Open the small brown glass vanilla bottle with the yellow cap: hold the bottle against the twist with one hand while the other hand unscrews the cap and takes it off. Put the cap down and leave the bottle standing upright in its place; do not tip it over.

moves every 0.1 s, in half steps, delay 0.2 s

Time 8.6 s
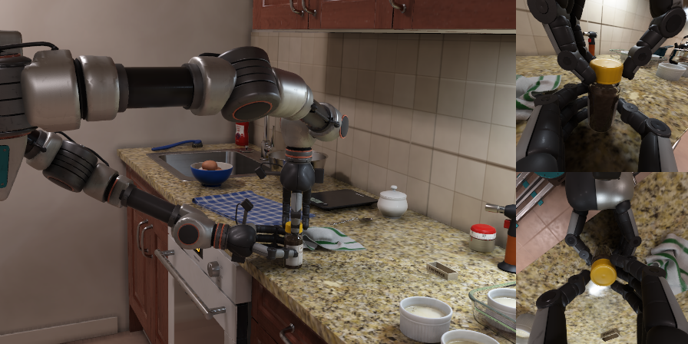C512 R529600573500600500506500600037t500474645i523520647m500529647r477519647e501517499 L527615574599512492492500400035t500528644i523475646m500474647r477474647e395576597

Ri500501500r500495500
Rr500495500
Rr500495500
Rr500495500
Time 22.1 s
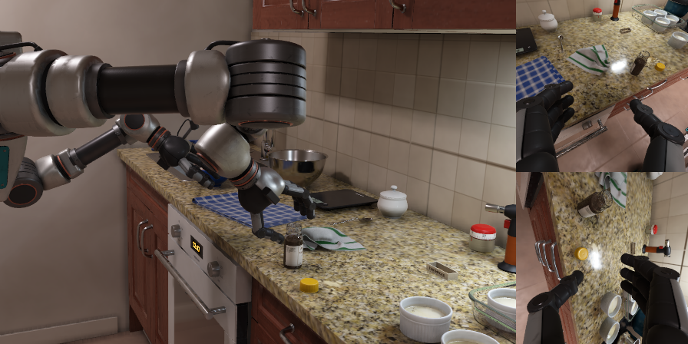C512 R524587535557571542564430531055t500463645i523536647m500535646r477536646e509512436 L477585613581559494493500400084t500552645i523450646m500450646r477450647e357590611

hold
hold
hold
hold
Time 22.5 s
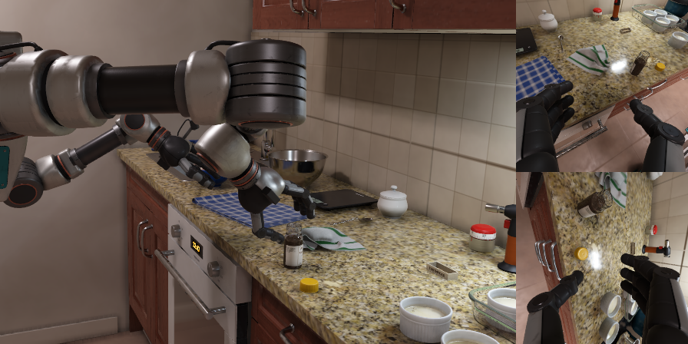C512 R524587535557571542564430532055t500463645i523536647m500535646r477536646e509512436 L477585613581559494493500400084t500552645i523450646m500450646r477450647e357590611

hold
hold
hold
hold
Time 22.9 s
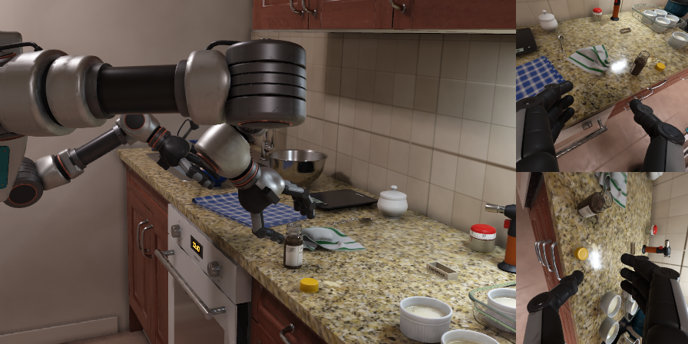C512 R524587535557571542564430532055t500463645i523536647m500535646r477536646e509512436 L477585613581559494493500400084t500552645i523450646m500450646r477450647e357590611

done
